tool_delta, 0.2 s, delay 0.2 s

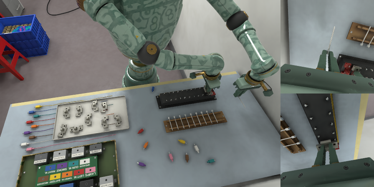R 367 692 472, 26 97 4, -16 1 99, 11. L 504 681 426, 0 100 0, -98 0 -18, 8. Base. Camera 769, 0 84 54, 100 0 0

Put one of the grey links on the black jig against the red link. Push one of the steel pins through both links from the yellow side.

R504504506499500498489 L500500500500500500492 B500500500
